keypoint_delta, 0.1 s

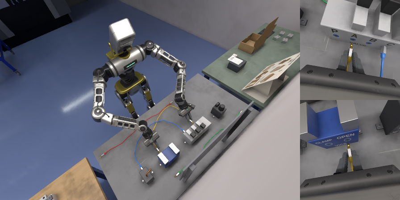R -76 1012 308, 36 82 -45, -78 1 -62, 14. L 186 1014 516, 36 82 -45, -78 0 -62, 14. Base. Camera 1067, -10 81 58, 99 12 0

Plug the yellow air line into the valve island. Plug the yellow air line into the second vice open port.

R503501496489500491511499509 L504499495509500509487500492 B500500500
